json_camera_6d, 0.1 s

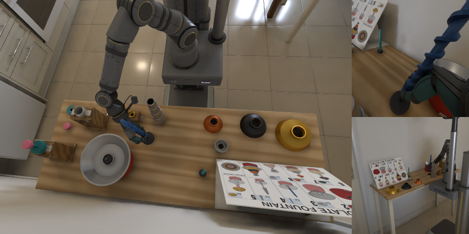R -137 74 782, 52 27 81, 4 94 -34, 15, tips 13 25 104, 18 53 105, 3 53 105. Base. Camera 823, -8 -34 -94
{"arm": {"position": [-0.137, 0.074, 0.782], "rotation": [0.853, -0.212, -0.477, 0.043, 0.939, -0.340], "gripper": 0.015, "thumb": [0.013, 0.025, 0.104], "index": [0.018, 0.053, 0.105], "middle": [0.003, 0.053, 0.105]}, "base": [0.000, 0.000, 0.000]}

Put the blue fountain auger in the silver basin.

{"arm": {"position": [-0.150, 0.060, 0.726], "rotation": [0.856, -0.092, -0.509, -0.088, 0.944, -0.319], "gripper": 0.000, "thumb": [0.014, 0.039, 0.100], "index": [0.017, 0.043, 0.102], "middle": [0.004, 0.048, 0.103]}, "base": [0.000, 0.000, 0.000]}
